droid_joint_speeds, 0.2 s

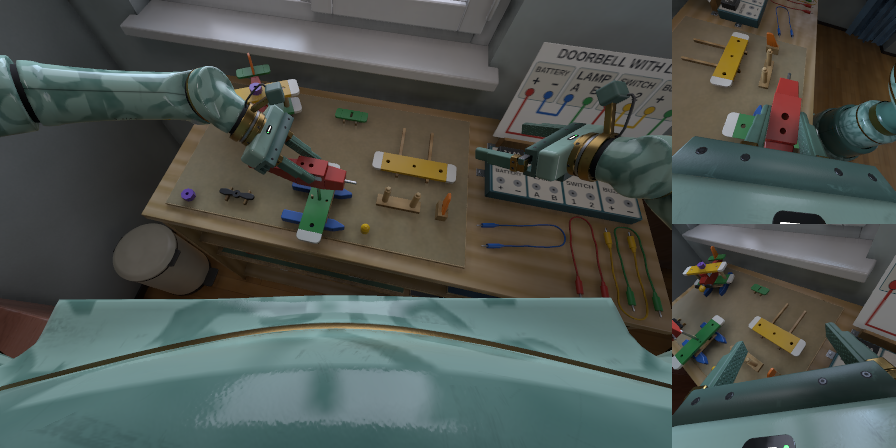R joints -10 59 4 122 -129 48 -19, 454 -322 1020, 71 41 -57, 50 -87 0, 110. L joints 86 38 -110 95 -56 46 -92, 424 48 980, -18 -74 -65, -97 24 0, 36. Torso joints 405. Base. Camera 105 -1 1418, 41 0 -91, 0 -100 0

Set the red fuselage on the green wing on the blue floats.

[0.00, 0.00, 0.00, -0.01, 0.01, 0.00, -0.01, 0.00, -0.08, -0.13, 0.02, -0.13, 0.00, -0.04, 0.00, 0.77, 0.000, 0.000, 0.000, 0.00]
